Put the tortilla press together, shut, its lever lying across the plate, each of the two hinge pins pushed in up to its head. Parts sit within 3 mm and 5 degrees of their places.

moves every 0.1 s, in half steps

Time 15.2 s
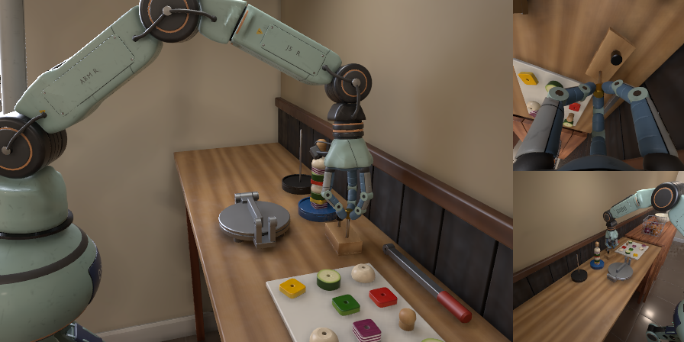C520 R544589437503598480599500515009t500487646i512507646m490505646e462493446

R500466500
R500474500m525486481
hold
hold
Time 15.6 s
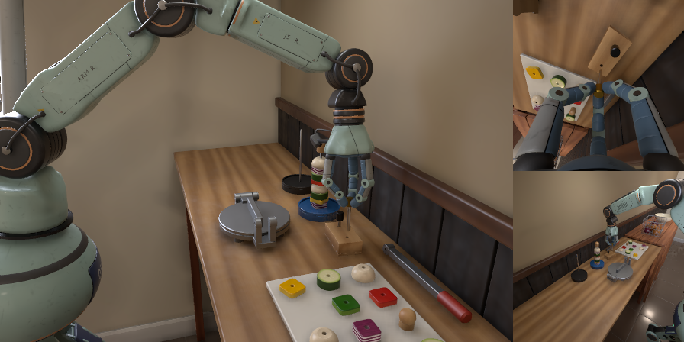C520 R544582437503598480599500515009t500487646i512507646m491505646e461492446

R500500500
hold
R497498501497496501500
R479492509495484509500
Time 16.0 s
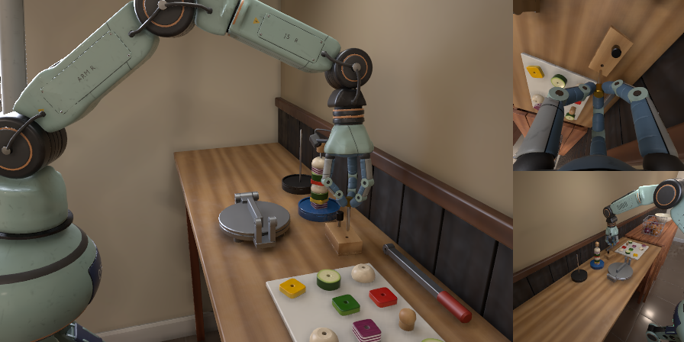C520 R544582437502598479598501518009t500487646i512507646m491505646e461491446

R456484519489470517500
R431474529483456528500
R413466537477442536500
R402464544475432542500
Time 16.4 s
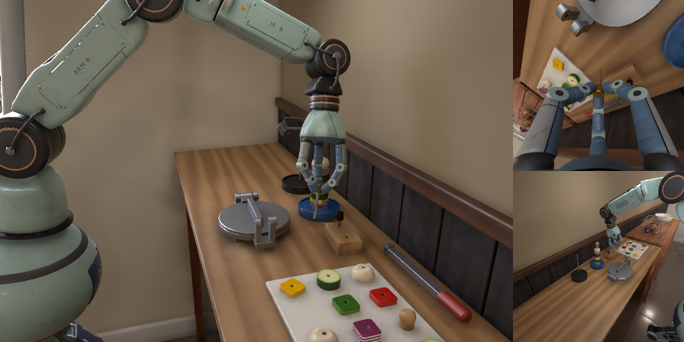C520 R530577442493594467586522546009t500487646i512507646m491505646e455485452

R398466547474428546500
R404474549471426547500
R412484552471426547500
R420494557471426547500
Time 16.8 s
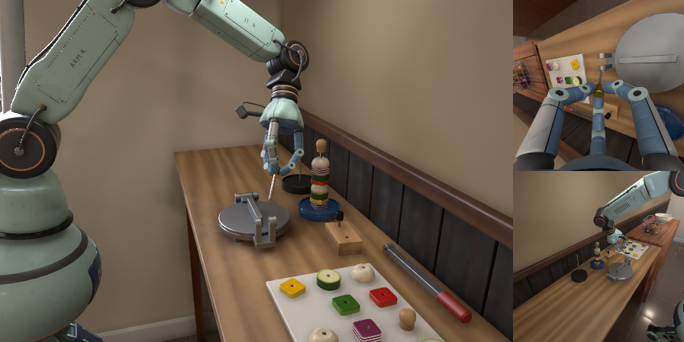C520 R509571452489581443538557573009t500487646i512507646m491505646e445478461

R428502558469428546500
R436512559468430545500
R443520559467428547500
R449524560466430545500i475484481
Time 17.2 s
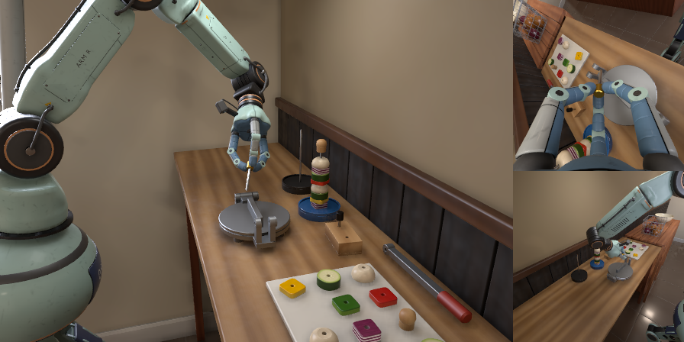C520 R494573466505560420468577556009t500487646i512507646m491505646e440479472

R451528560464432542500
R452532563462432543500
R455534562460432542500
R455534560457432539500
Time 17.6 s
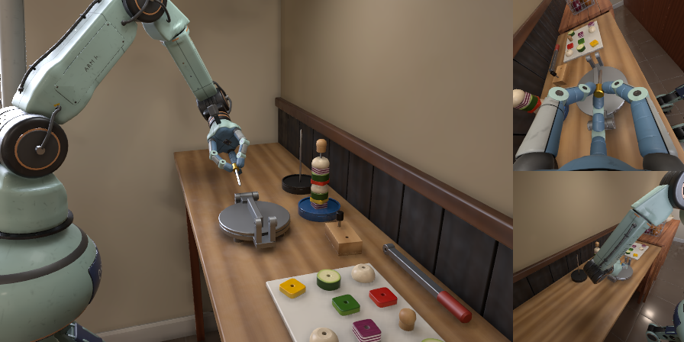C520 R485579479533540415427568504009t500487646i512507646m491505646e435484487

R455534560456432537500
R454532559455432534500
R450530558451432533500
R448528557450432530500
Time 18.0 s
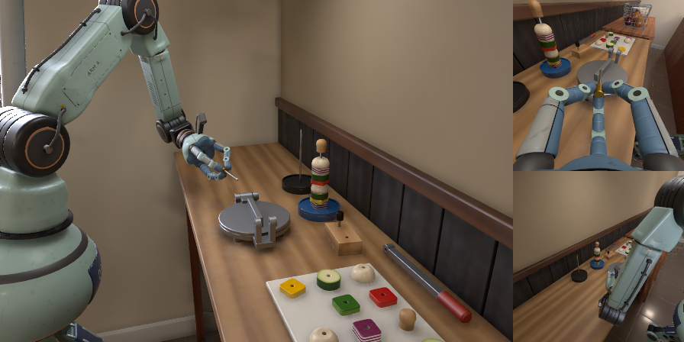C520 R475585493567524430427538443009t500487646i512507646m491505646e427491501

R448526557449432526500
R444522556446432522500
R443520553444432517500
R441518552444432513500
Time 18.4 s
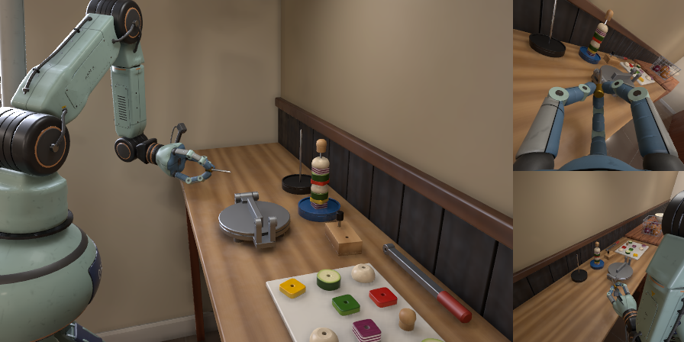C520 R463590506593513465465496406009t500487646i512507646m491505646e415496512

R439514554443434510500
R440512550447436505500
R447508544452440501500
R459506534463454501500i476483481m525487481
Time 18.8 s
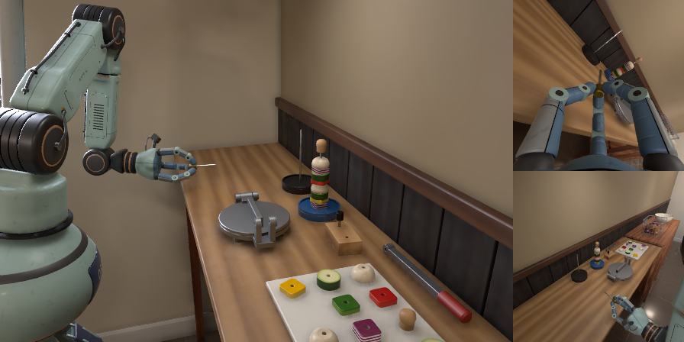C520 R451592518599510506510459409009t500487646i512507646m491505646e402500518

R469504525475468499500
R484502513487484499500
R497500503496494500500
hold
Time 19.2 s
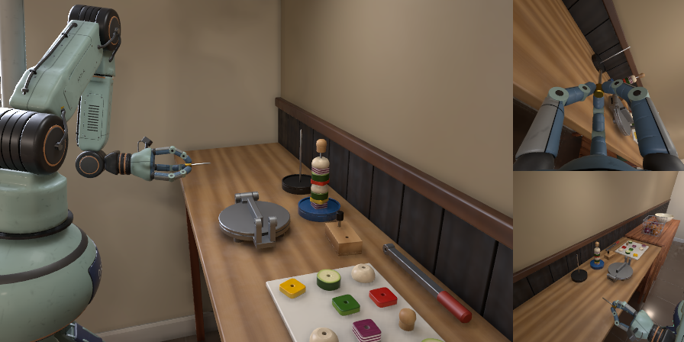C520 R448592521598511517520451415009t500487646i513507646m491505646e399500518

hold
R500500500
hold
B500499500
B500494500
B499488500
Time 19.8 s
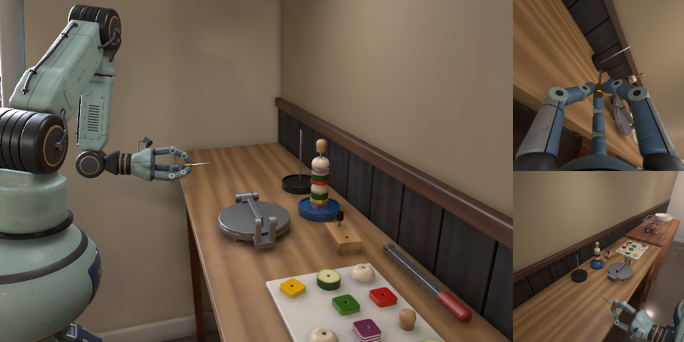C520 R448593520598511516520451415009t500487646i513507646m491505646e400500517

B498483500
B498477500
Rt501521487i475483481m524486482 B498473500
B498469500
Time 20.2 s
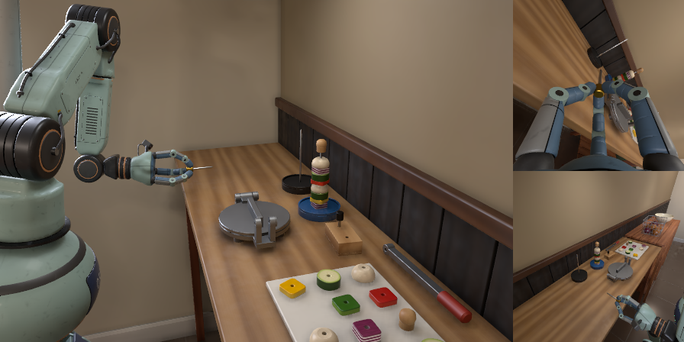C520 R450593512598511516520451415009t500487646i513507646m491505646e402500508

B498467500
B497466500
B497465500
B497466500
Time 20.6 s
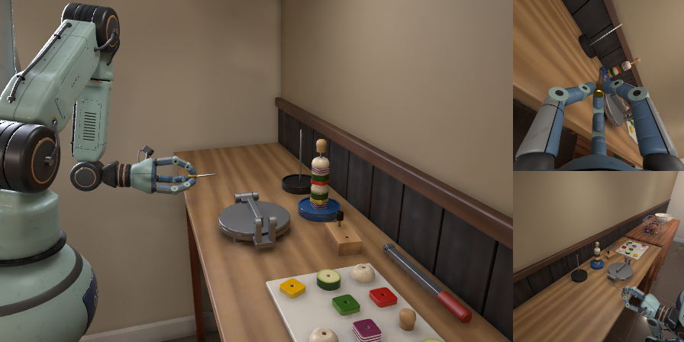C520 R455593496598511516520451415009t500487646i513507646m491505646e406500494

B498468500
B498471500
B498474500
B498479500
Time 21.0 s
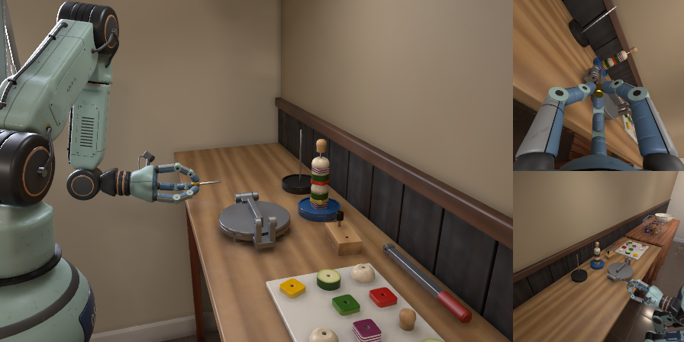C520 R458592485598511517520451415009t500487646i513507646m491505646e410500481

B499485500
B499491500
hold
hold
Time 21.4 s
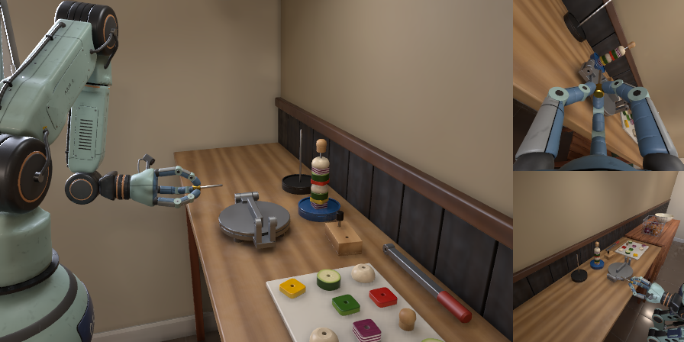C520 R460592479598511517520451415009t500487646i513507646m491505646e411500477

hold
hold
hold
R505522498
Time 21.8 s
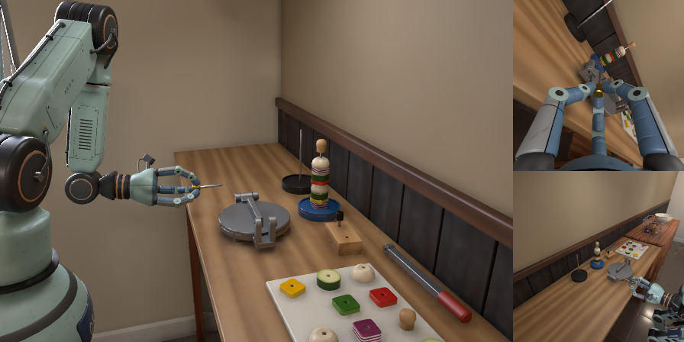C520 R460592479598511516520451415009t500487646i513507646m491505646e411500477

R511544498
R521546502
R526536504
R518520503501500498500
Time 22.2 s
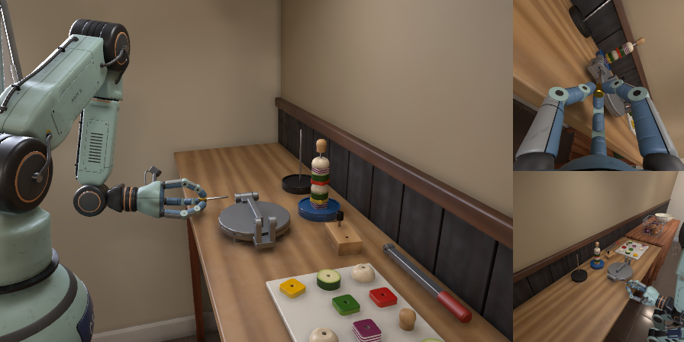C520 R463601479598511516520451415009t500487646i513507646m491505646e416510481

hold
hold
hold
hold
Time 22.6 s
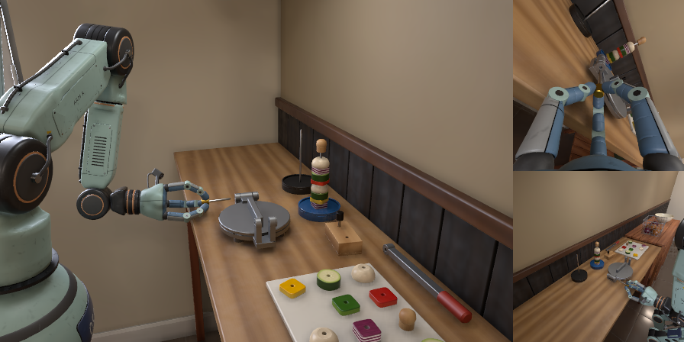C520 R464602480598510516519451415009t500487646i513507646m491505646e417511482

R506498502499500502500
R509498504
R509498504
R509498504
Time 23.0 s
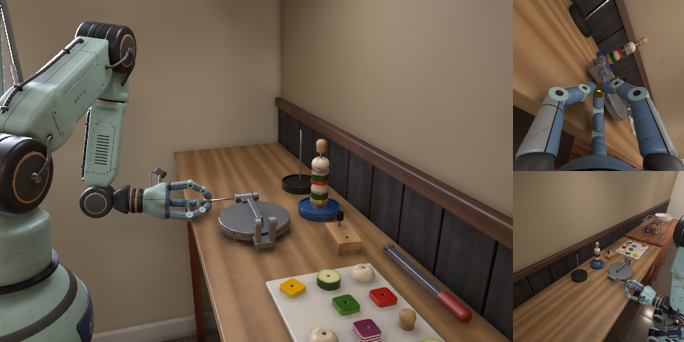C520 R466602480598511516520451415009t500487646i513507646m491505646e418510481

R507500503
R508500501
R510500502
R510500502
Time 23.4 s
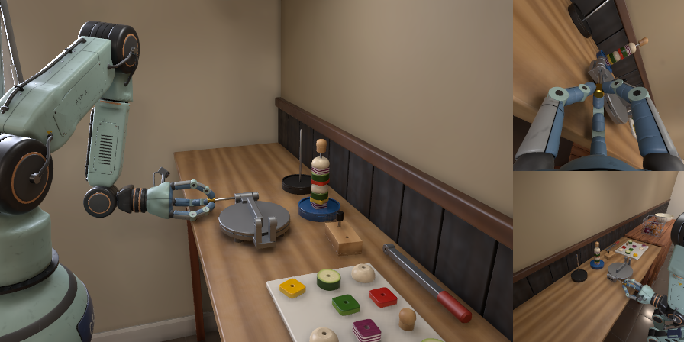C520 R468602481598511516520451415009t500487646i513507646m491505646e420510480

R510500502
R509500504
R509500504
R510500502
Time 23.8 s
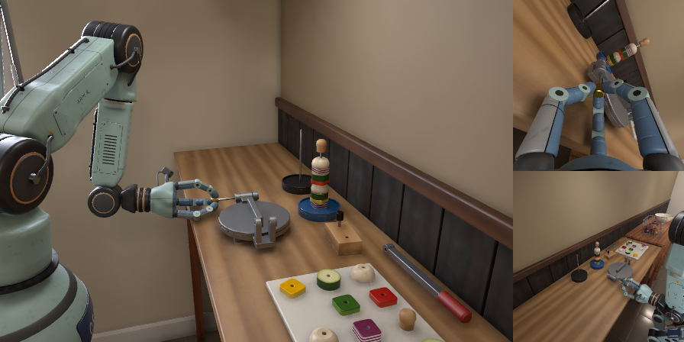C520 R470602481598511516520451415009t500487646i513507646m491505646e422510480

R510500502
hold
R502500501
hold
hold
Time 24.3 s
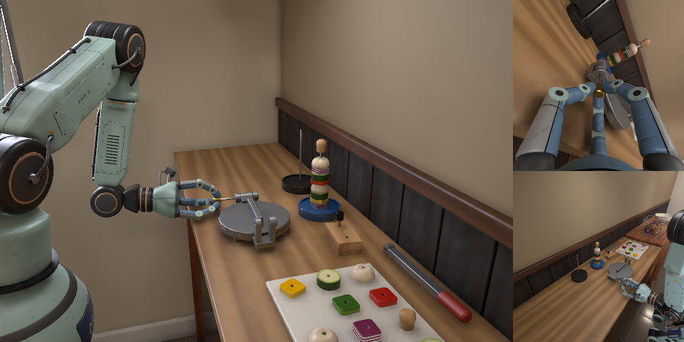C520 R472602482598511516520451415009t500487646i513507646m491505646e424510479

R508498501t501521488i475483480m523487483
R516498504t501521488
R520500503t501521488
R519500505t501521488
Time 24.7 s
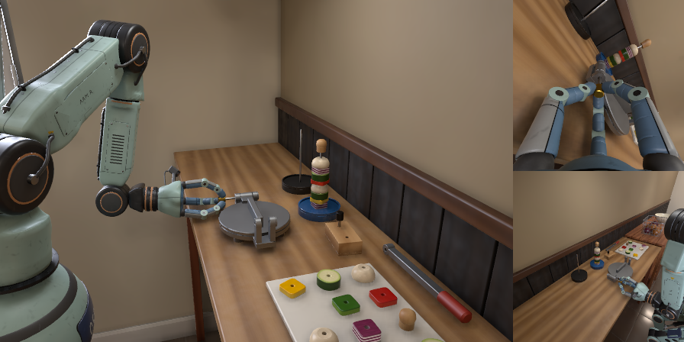C520 R475602482598511516520451415009t500487646i513507646m491505646e426509478

R518500505t501521487
R518500503t501521487
R520500503t501521487
R518500505t501521487
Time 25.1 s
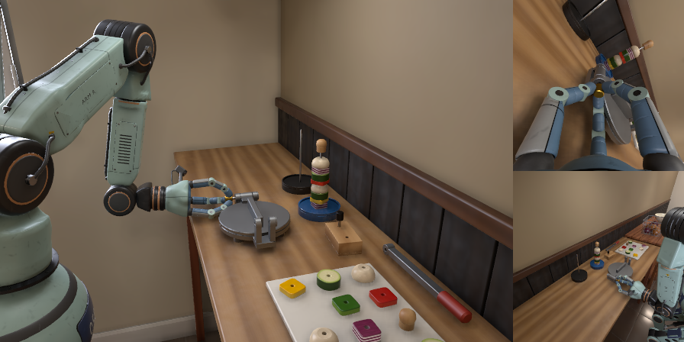C520 R479602483598511516520451415009t500487646i513507646m491505646e430509477

R514500503t501521488
R510500502t501521488
R506500502t501521488
Rt501521487
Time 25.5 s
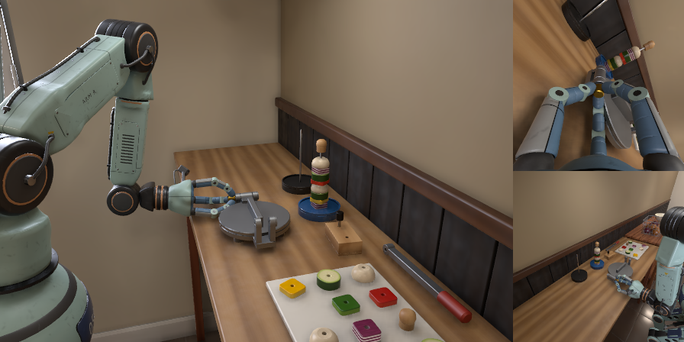C520 R480602484598511517520451415009t500487646i512507645m490505646e431509476

Rt501521487
Rt501521487
R502500501t501521487
Rt501521487
R502500501t501521487
Rt501521487
R500500500t501521487
Rt501521487
Rt501521487
Rt501521487
Rt501520488i476483481m522487484
Rt501510495i488491493m511494494
Rt500499500i500500501m500500501
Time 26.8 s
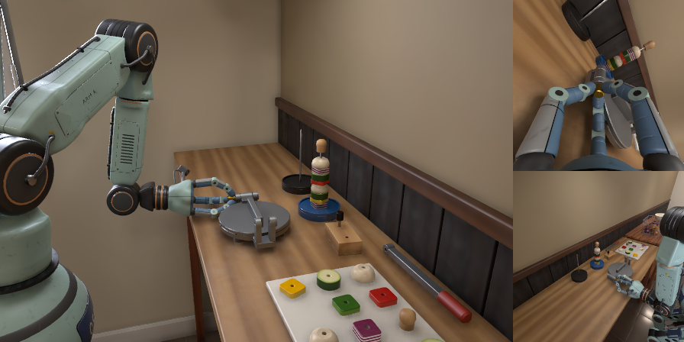C520 R480602484598511516520451415009t500487646i512507646m490505646e431509476

Rt500498500i502501500m498501500
Rt500497500i503502500m497502500
Rm498502499
hold
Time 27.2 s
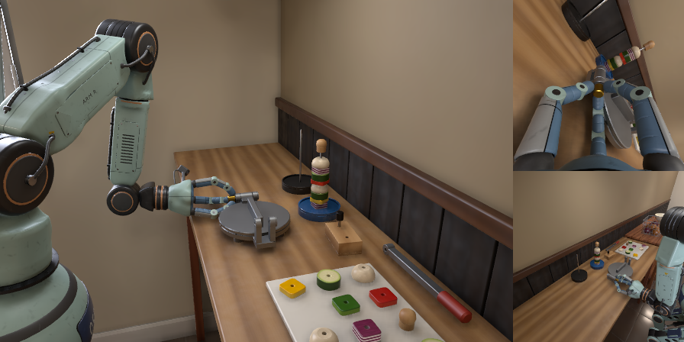C520 R480602484598511516520451415017t500483646i515509646m487507646e431509476

Rt500499500m497502500
Rt500499500
R489498496500502500500t500499500
R471494491t500499500m498501500
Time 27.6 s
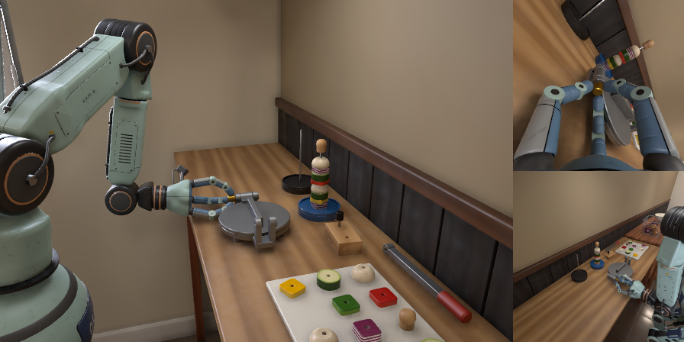C520 R478601483598511516519451415020t500482646i516509646m484509646e430509477

R470482478511518500500i501500500
R485466460527544502500
R503456448538564502500
R515452444544572498500
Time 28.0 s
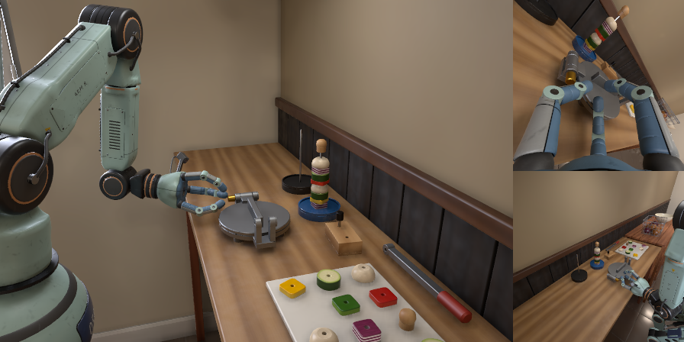C520 R476594473598512484488470405021t500481646i516509646m483509646e424502475

R522450444547574495500
R524450443548574493500
R525450441547574488500
R526452444547572484500t500498500i501501500m499501500
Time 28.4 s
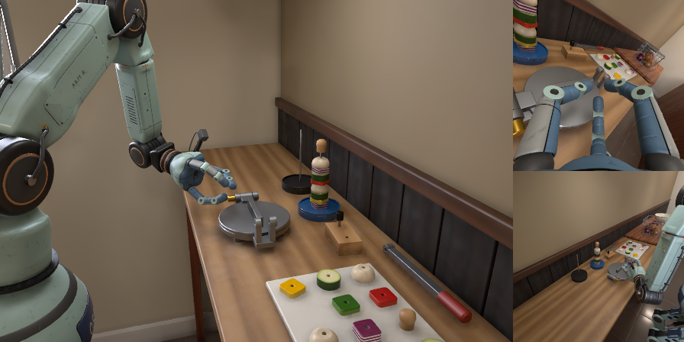C520 R481583459577520440437506422022t500481646i516509646m483509646e430491465

R532454446548572480500t500491500i507505500m493505500
R536458445545570479500
R538464446544570476500
R542468447542568473500
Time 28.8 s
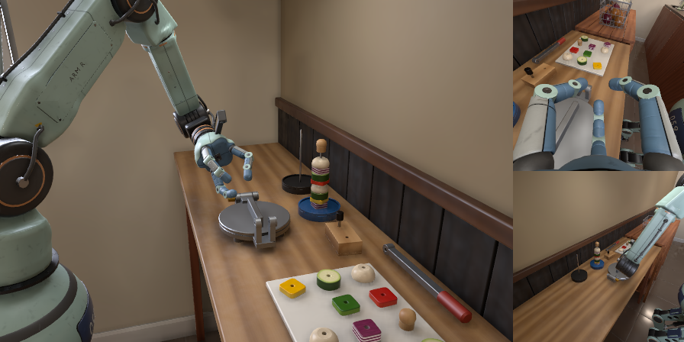C520 R488575446542536417412539473038t500473646i523513646m477514646e439484452

R548472448541568471500
R552478447539570470500
R558484450538570468500
R562488451537570465500
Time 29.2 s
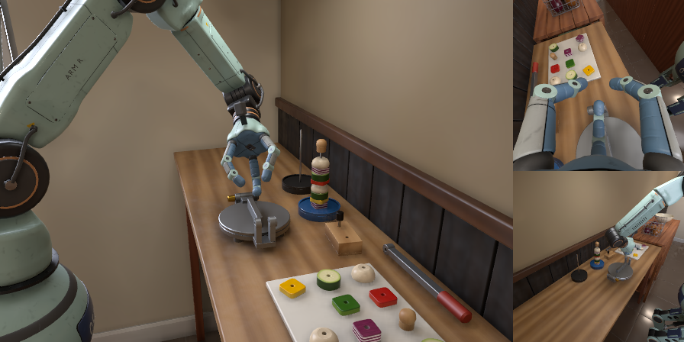C520 R497571436511554416422557526039t500473646i523514646m476514646e447481440

R566494451537568465500
R570500452535568464500
R576504454533570464500
R577510455531570463500
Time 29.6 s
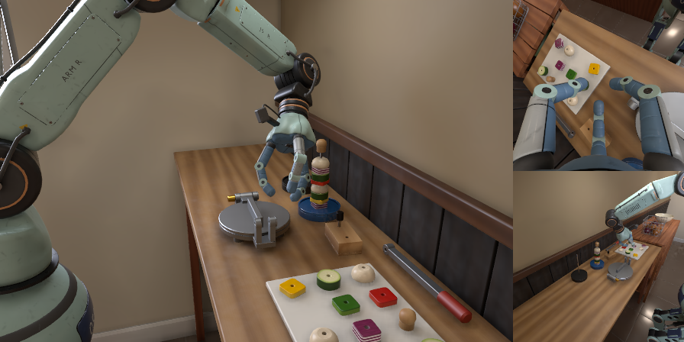C520 R514572425486577438473557578039t500473646i523514646m476514646e455481428

R582514454531570463500
R584518455530568462500
R587522457530570462500
R587524458530570462500
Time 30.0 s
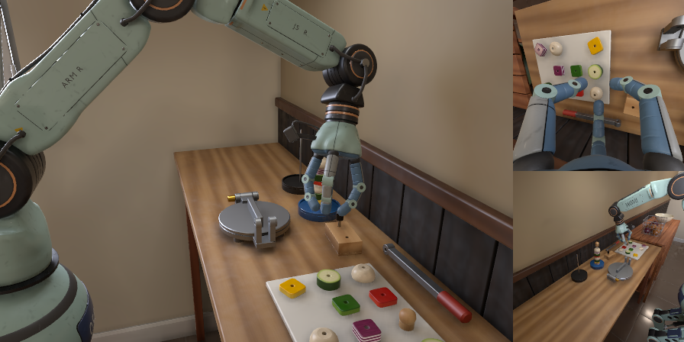C520 R530576417483591463526541588039t500473646i523514646m476514646e464485418

R589528457530570462500
R591528458532570461500
R592532461532570461500
R593534459532570461500
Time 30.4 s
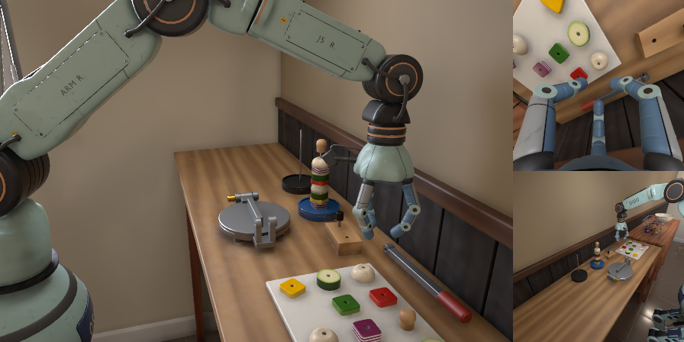C520 R554584408501600494581502559039t500473646i523514646m476514646e471490407

R588542465528562466500
R580552477522550470500
R561556491516532480500
R540548501508514490500
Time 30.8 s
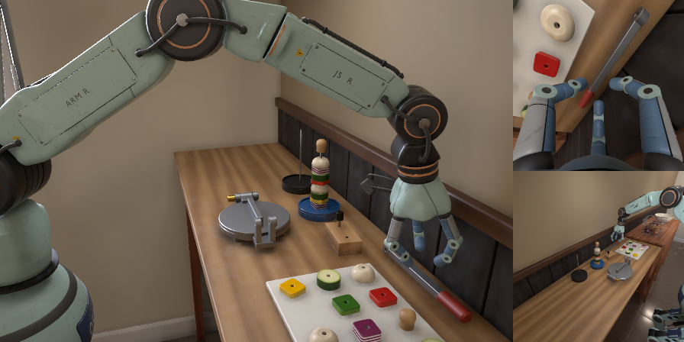C520 R569593404518598506594481529039t500473646i523514646m476514646e477498401

R519532505
hold
R499504504
hold
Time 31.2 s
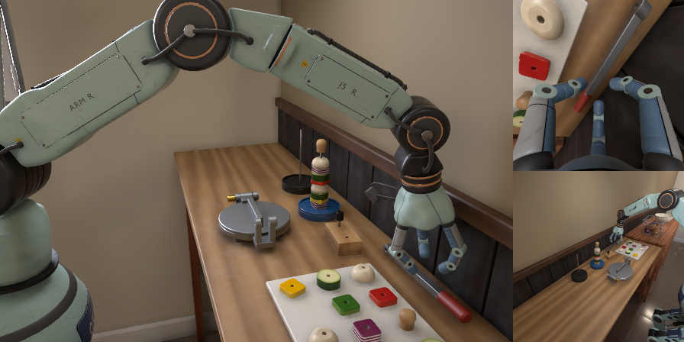C520 R571597404520598506594479528039t500473646i523514646m476514646e479501401

hold
R500500500
R500502500
R504512501
R507524505
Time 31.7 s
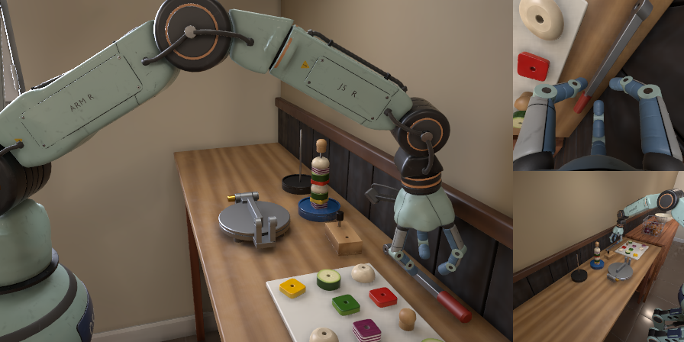C520 R572598404520598506594479528039t500473646i523514646m476514646e480502401

R510532506
R511532504
R507526503
R503518503
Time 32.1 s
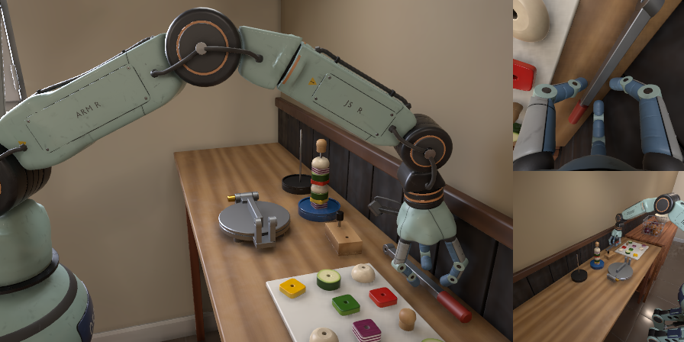C520 R574605405519598506594480528039t500473646i523514646m476514646e483507401

R499508502499500502500
R494504498498500506500
R491502496496500511500
R487504495497498514500
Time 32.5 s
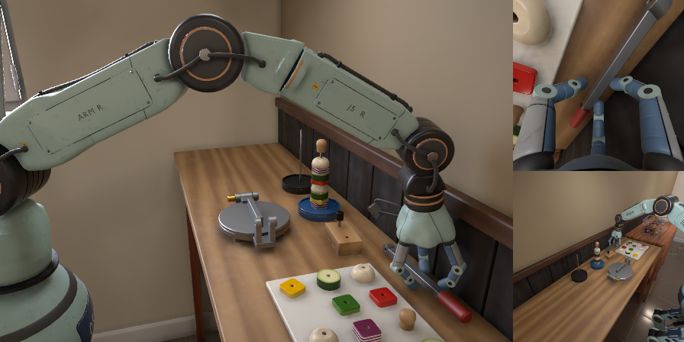C520 R573606405515599504595484529039t500473646i523514646m476514646e484509402

R484504496496500516500
R485502494494500515500t500504500i497497500m499500500
R484502496494500515500
R487504495497500514500t500504500
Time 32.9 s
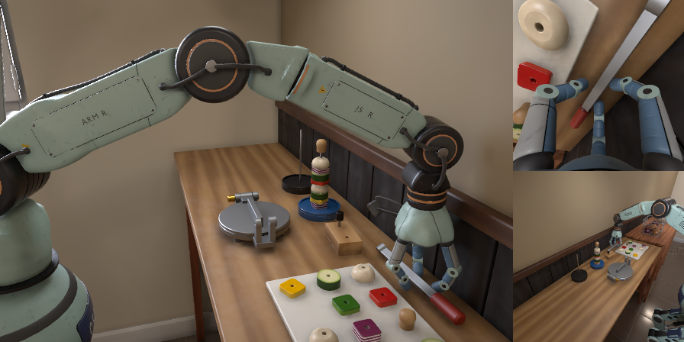C520 R569606404504600501596496529037t500475646i522514646m476515646e485513402

R493502497t500504500i497497500
R496502499499500504500t500504500i497497500
Rt500504500i501500500
Rt500504500
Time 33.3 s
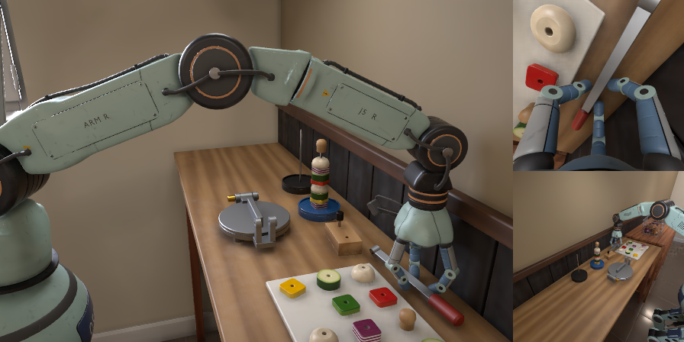C520 R568606404500600500596500529032t500480646i520512647m476515646e486514402

Rt500504500
Rt500504500
Rt500504500
Rt500502499i497498499m502498499
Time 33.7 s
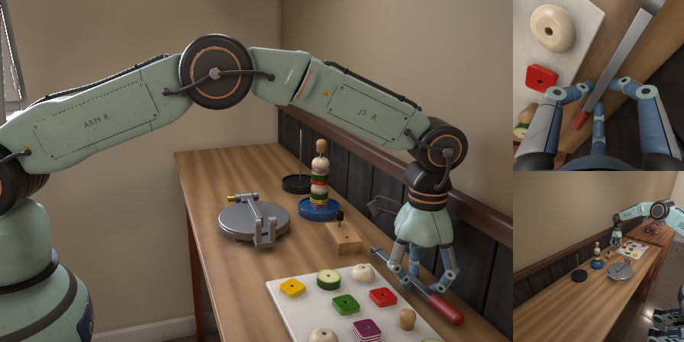C520 R568606404500600500596500529031t500484647i522513647m476515646e486514402

Rt500506497i491494496m509494497
Rt500510494i485491493m515490494
Rt500512494i486491493m514490494
Rt500513493i490491495m509491495
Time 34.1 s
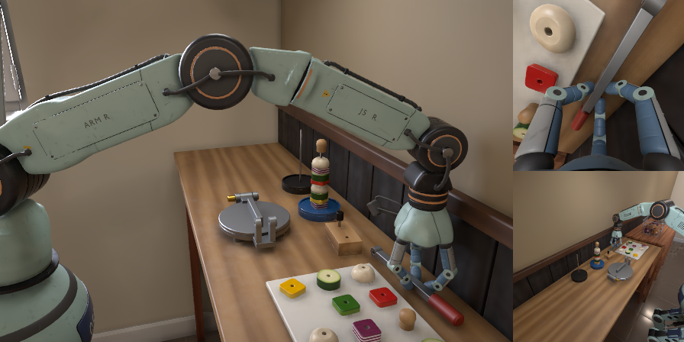C520 R568607404500600500596500529020t500485646i514511644m483513644e486514402

Rt500514493i495491497m504492497
Rm503492498
Rt500513494i497489497m502491498
hold
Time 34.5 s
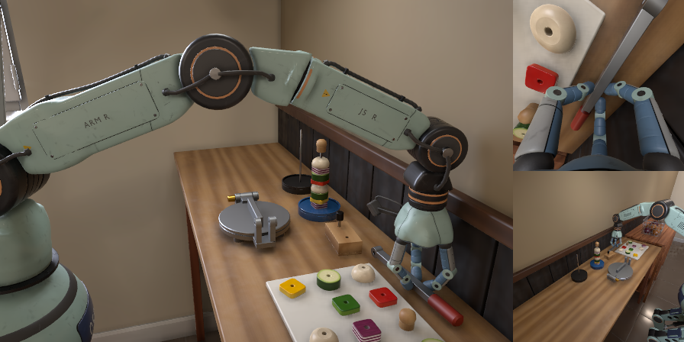C520 R568607404500600500596500529018t500485646i512511644m485512644e486514402

R494486498i498488497m502490498
R488466498
R474440501500492500500
R457420505500480500500i499488497m501491498
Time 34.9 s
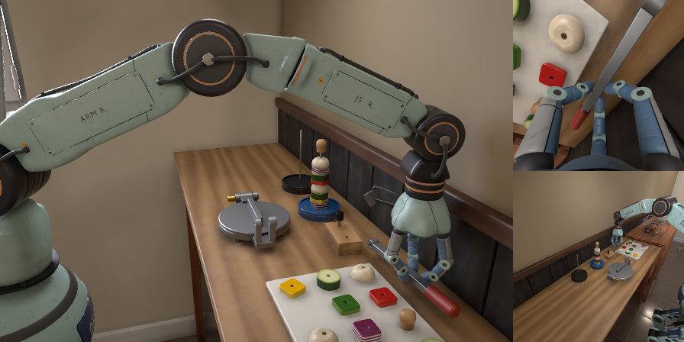C520 R565600403500600500595500531018t500484647i513510644m485511644e483508402

R442428518498462499500
R429454535496444499500t500515492m500491497
R425476544496434499500
R426484547496432499500i500488497m499490498
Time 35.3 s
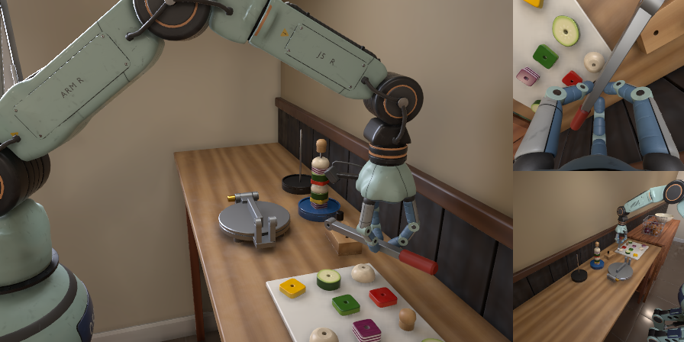C520 R551589410502600499576499565018t500484647i513509644m485511644e471490406

R428488547496430499500
R431490546496432500500
R433490545496432500500
R434490548496430499500
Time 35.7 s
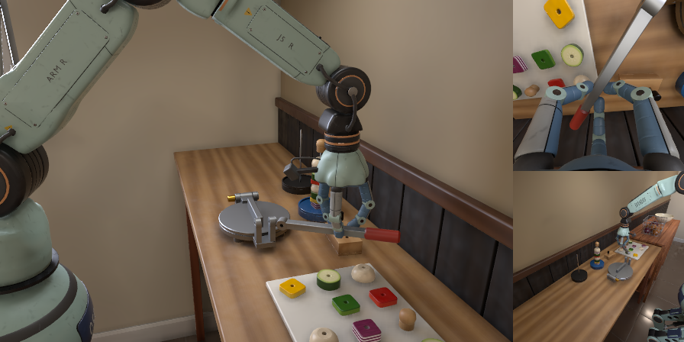C520 R535587420504600497533501594018t500483647i513509644m485510644e459479410

R436488548496432499500
R441488548496432500500
R443490549496430500500
R446490550496432499500
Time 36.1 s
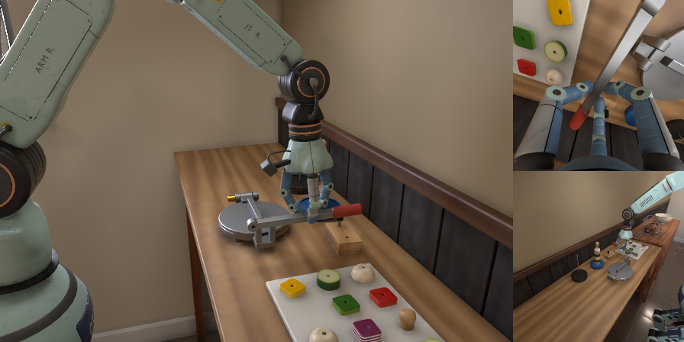C520 R522585431507600497481504598018t500483647i513509644m485510644e449472413

R449490549496432499500
R451490550496430499500
R455490551496430499500
R456490552496432499500
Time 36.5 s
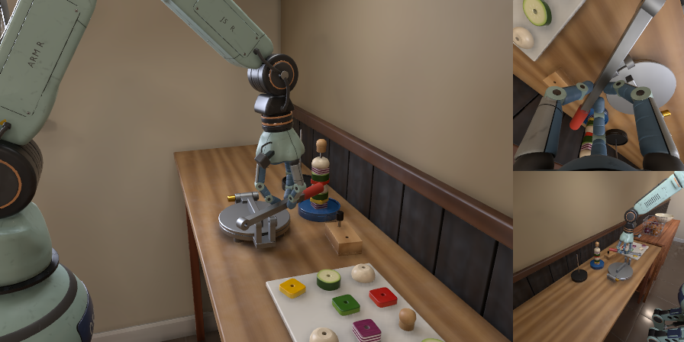C520 R511583442510599499434508575018t500483647i513509644m485510644e442468415

R458490553494432498500
R460490553494432498500t500517491i500489497m498490498
R463490552494432498500
R463490552497432497500
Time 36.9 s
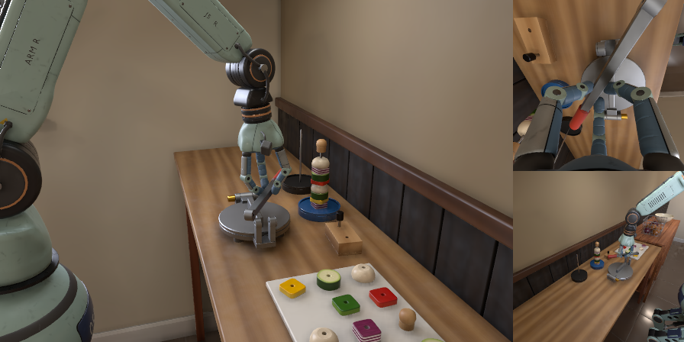C520 R502581453512599500406512531018t500484647i513509644m484510644e436466417

R463494550497434497500
R466500545495440496500
R474514533497456497500
R486530520500474500500
